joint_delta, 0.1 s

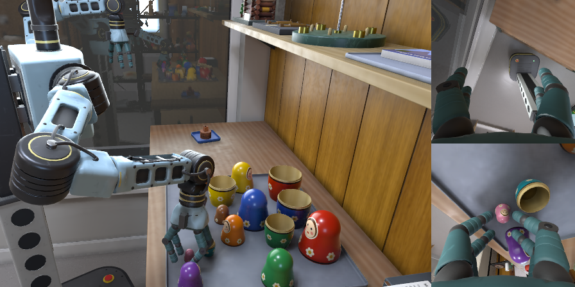R joints 102 125 -125 127 62 -88 62, 188 -497 29, -20 -14 -97, 59 -81 0, 29, tips 19 -23 131, 19 23 131, -19 22 131, -19 -22 131. L joints -1 118 23 116 124 -95 124, 363 326 336, 0 0 -100, 0 -100 0, 112, tips 19 66 131, 19 -66 131, -19 -66 131, -19 66 131. Torso joints 708. Base. Camera -102 -1002 588, 53 74 -41, 82 -58 2

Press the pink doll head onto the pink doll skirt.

R500500500500500500500490t500505500i500495500m500495500r500505500 B500500500
